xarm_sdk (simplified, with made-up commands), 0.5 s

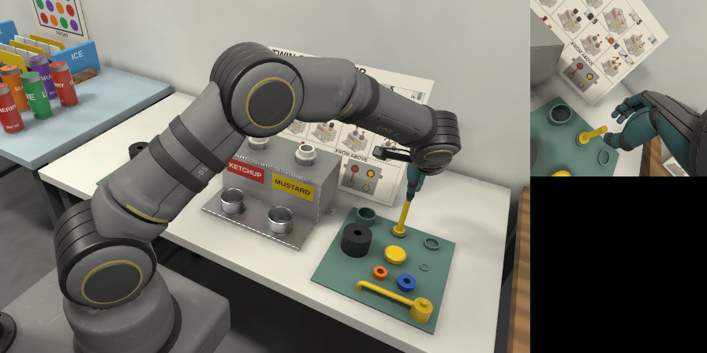R 553 -283 121, 0 1 -100, 100 1 0, 26, tips 12 20 104, 20 59 105, 5 59 105. Base. Camera -136 -322 616, 70 38 -60, 49 -87 2
arm.set_servo_cartesian([552.6, -283.1, 120.8, 179.8, -0.3, 90.5])
arm.set_gripper_position(273)
arm.move_thumb(12.4, 20.2, 104.1)
arm.move_index(20.0, 58.6, 105.4)
arm.move_middle(5.0, 58.7, 105.4)
base.move(0.0, 0.0, 0.0)

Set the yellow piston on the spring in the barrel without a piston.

arm.set_servo_cartesian([551.0, -281.7, 68.3, 180.0, 0.2, 90.0])
arm.set_gripper_position(276)
arm.move_thumb(12.2, 20.3, 104.1)
base.move(0.0, -0.1, 0.0)
